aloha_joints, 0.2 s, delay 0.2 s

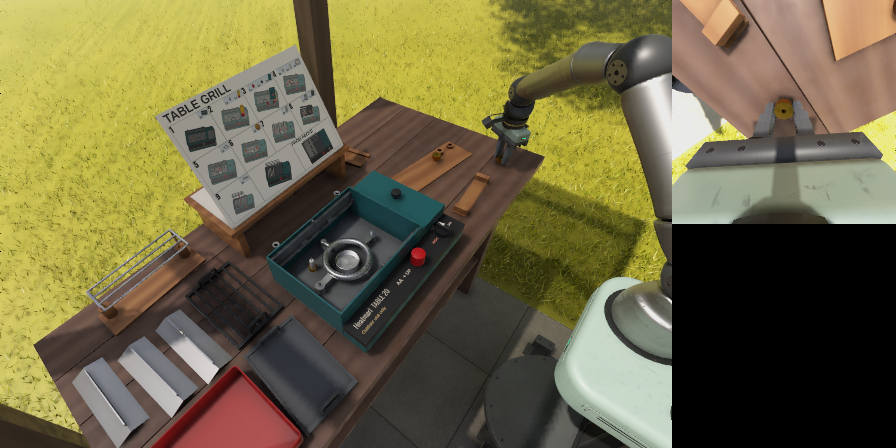R joints 33 47 -7 84 6 50 -102, 515 -367 26, 0 0 -100, 87 -50 0, 26. Torso joints 468. Base. Camera 258 635 775, 48 -46 -75, -74 -67 -7
[0.584, 0.814, -0.114, 1.461, 0.108, 0.875, -1.783, 0.23, 0.468, 0.000, 0.000, 0.000]

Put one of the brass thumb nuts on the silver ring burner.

[0.565, 0.689, -0.068, 1.499, 0.053, 0.956, -1.891, 0.00, 0.468, 0.000, 0.000, 0.000]
